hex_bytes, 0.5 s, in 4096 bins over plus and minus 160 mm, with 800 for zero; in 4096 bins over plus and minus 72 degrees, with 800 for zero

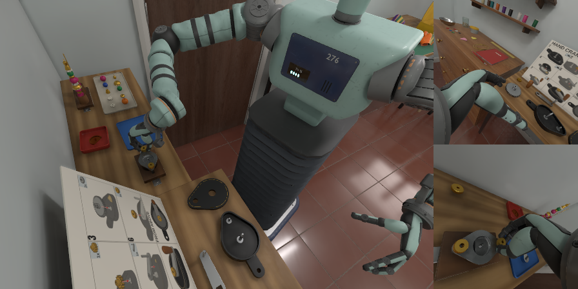R -192 541 437, 0 100 -1, -97 1 24, 13, tips 11 26 104, 20 51 105, 5 51 105. L 342 447 141, -88 45 13, 4 -19 98, 81, tips 13 10 103, 18 -89 104, 3 -89 105. Base. Camera 601, 6 76 65, 100 -8 0

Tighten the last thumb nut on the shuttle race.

8038078058087F51A2B2D8037AD7FF8028468028008547FE805808802800800800000800800800800800800800800800800800800
